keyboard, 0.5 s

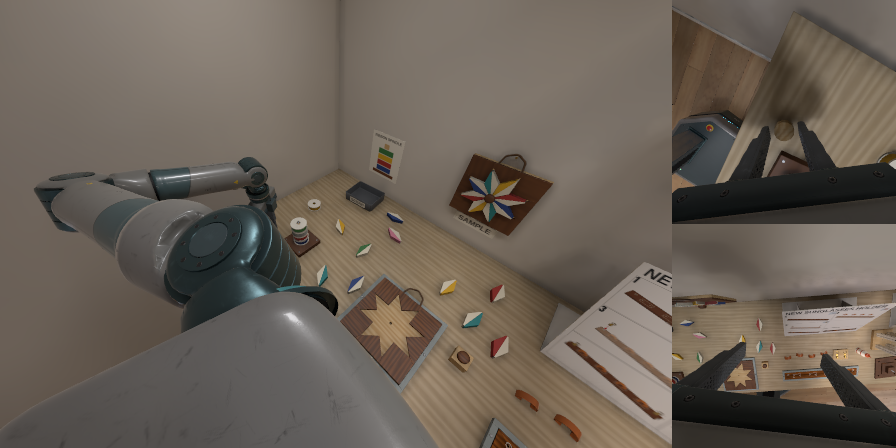R 599 132 221, 0 100 0, 51 0 -86, 128. L -243 624 553, 0 100 0, 20 0 98, 48. Base. Head 60 46. Camera 659, 0 73 69, 100 0 0

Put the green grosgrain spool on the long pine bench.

L> d31 r98 s7 q7
